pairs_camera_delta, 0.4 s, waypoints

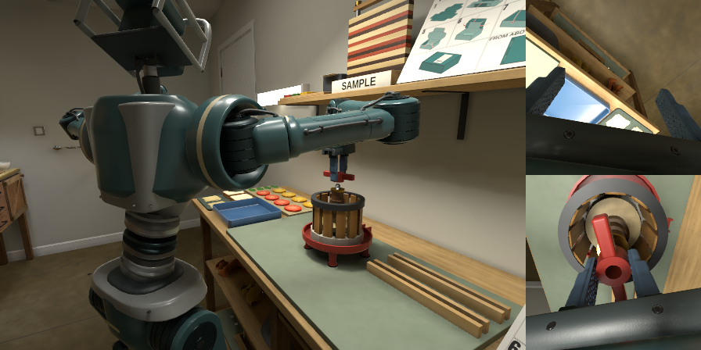R 239 5 877, 2 98 20, 76 -14 63, 36. L -378 -99 1064, 2 98 20, -82 -9 56, 110. Base. Camera 461, -2 -98 -20

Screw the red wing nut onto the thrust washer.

R: position x=-1 y=+7 z=+2 rotation rx=+0.0 ry=-0.4 rz=-0.1 grip=-36 | L: position x=+0 y=+0 z=+0 | base forward=+0 left=+0 turn_left=+0.0
